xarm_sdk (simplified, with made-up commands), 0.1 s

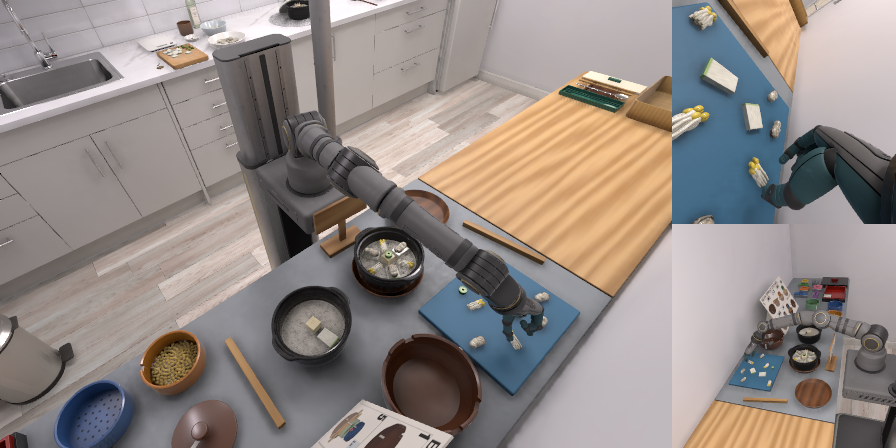R 712 59 51, 31 -15 -94, 43 90 0, 19, tips 13 17 105, 13 62 105, 6 36 62. Base. Camera 748 -409 727, -56 40 -72, 62 79 -5
arm.set_servo_cartesian([711.9, 58.9, 51.1, -179.9, 19.9, 154.8])
arm.set_gripper_position(203)
arm.move_thumb(12.5, 17.3, 104.6)
arm.move_index(12.8, 61.8, 105.1)
arm.move_middle(5.5, 36.5, 62.3)
base.move(0.0, 0.0, 0.0)

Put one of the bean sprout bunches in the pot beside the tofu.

arm.set_servo_cartesian([711.4, 58.6, 43.5, -179.9, 19.9, 154.9])
arm.set_gripper_position(188)
arm.move_thumb(12.5, 19.3, 104.6)
arm.move_index(12.8, 60.8, 105.1)
arm.move_middle(5.5, 36.6, 61.6)
base.move(0.1, 0.1, 0.0)
